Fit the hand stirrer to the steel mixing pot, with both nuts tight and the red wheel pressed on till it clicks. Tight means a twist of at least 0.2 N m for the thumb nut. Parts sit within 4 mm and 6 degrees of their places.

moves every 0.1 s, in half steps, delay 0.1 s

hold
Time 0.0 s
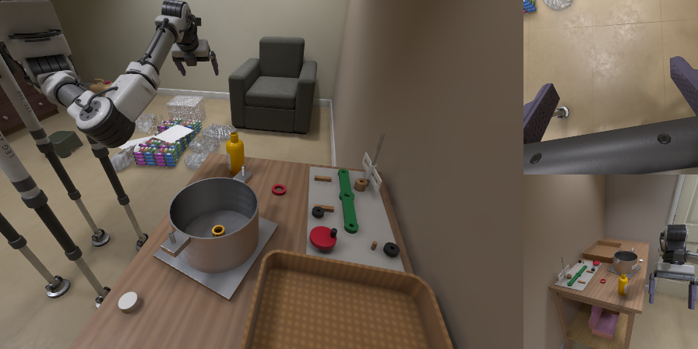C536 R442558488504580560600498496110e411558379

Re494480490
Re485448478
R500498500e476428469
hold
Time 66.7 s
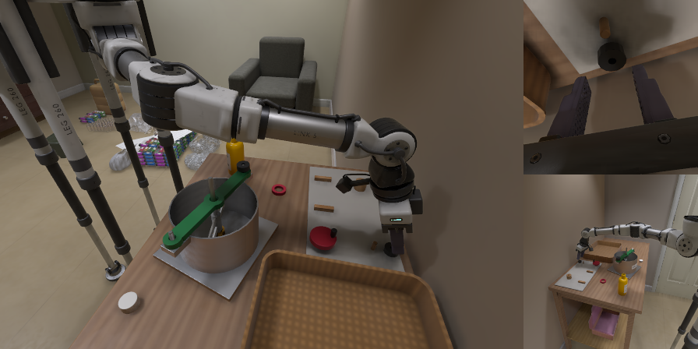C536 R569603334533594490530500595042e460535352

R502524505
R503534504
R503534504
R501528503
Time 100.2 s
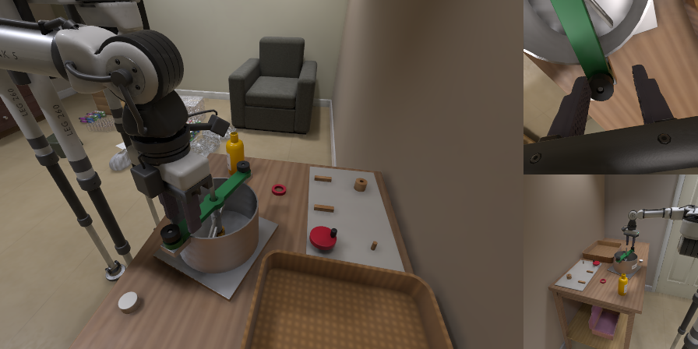C536 R471573321499600499582500443042e385507339

R593490531e584494484
R595500531e586496488
R592510528e587504491
R588524526e584514493
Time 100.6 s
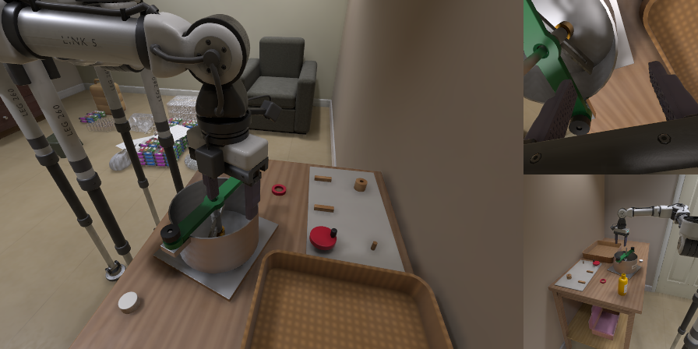C536 R491572328499600499582501443072e404507337

R586536527501498498500e580524496
R581550526e576532499
R578558525e579536502
R576562524e579536507
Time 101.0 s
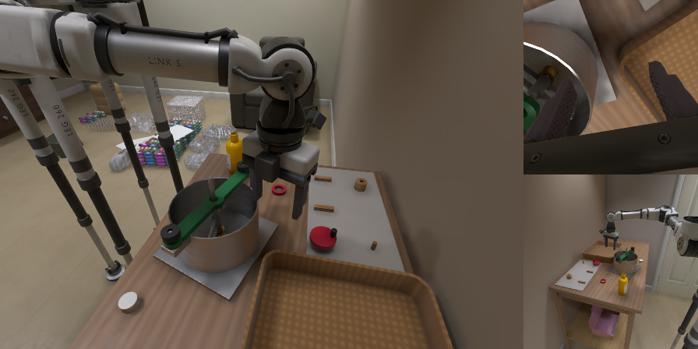C536 R509581334499600500583501444072e421514336

R576562524
R570558522
R562550520
R549538515
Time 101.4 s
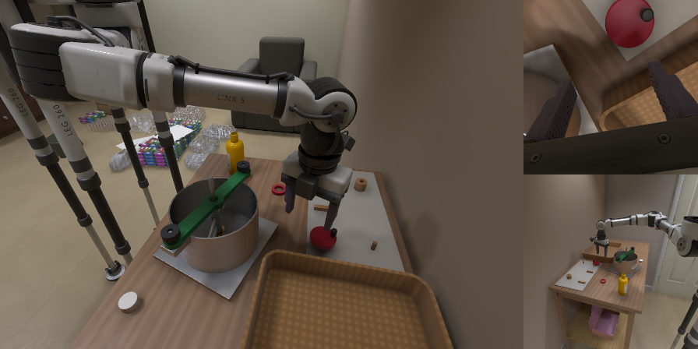C536 R525594339499600500583501444072e437522340

R535528510501500498500
R520516504
R510508503
hold
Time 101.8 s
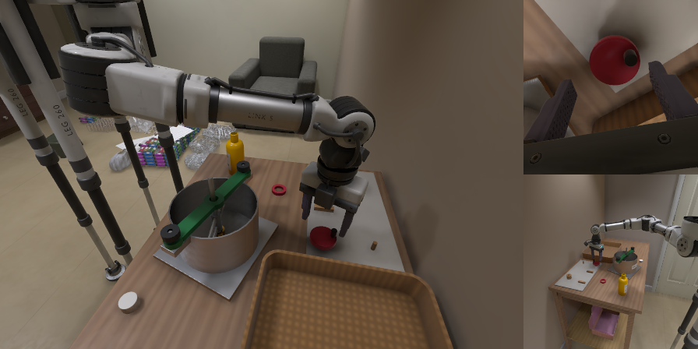C536 R532599341500600500583500444072e442525341

hold
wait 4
R498500499
hold
hold
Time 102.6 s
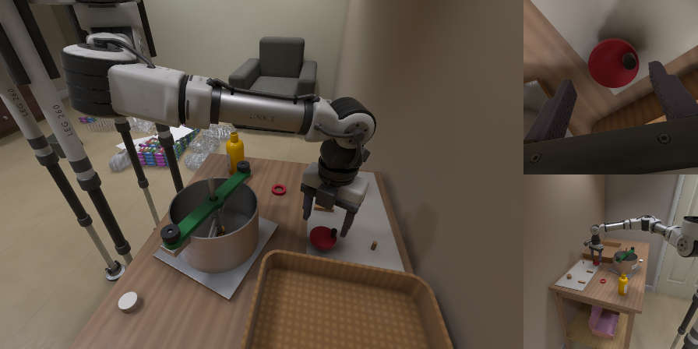C536 R532599341500600500583500444072e442525341

hold
R503516499
R504534497e505512503
R504546500e510516503
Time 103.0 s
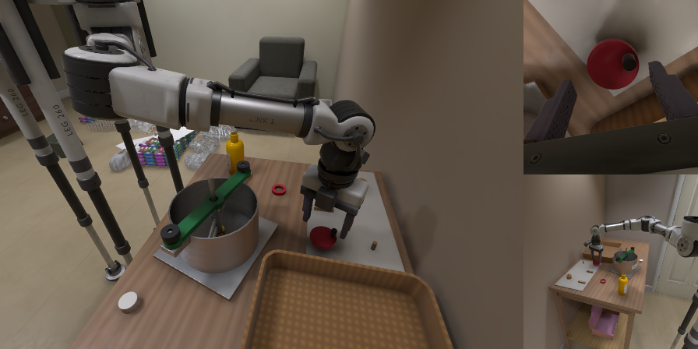C536 R532603341500600500583500444072e443527342

R504548500
R503540499
R500526500
R500512500
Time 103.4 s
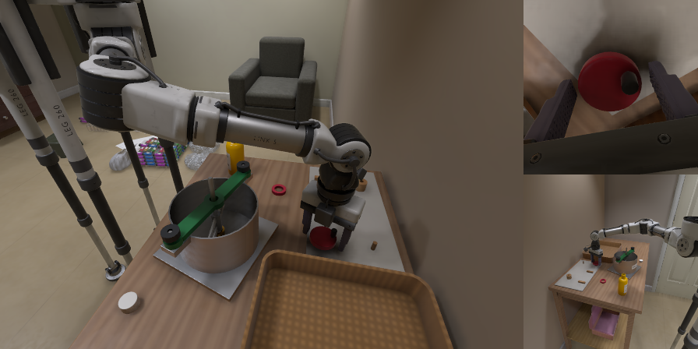C536 R533611341500600500583500444072e444531342

hold
R500500500
hold
R500500500500500500460
R500500500500500500460
R500500500500500500460
hold
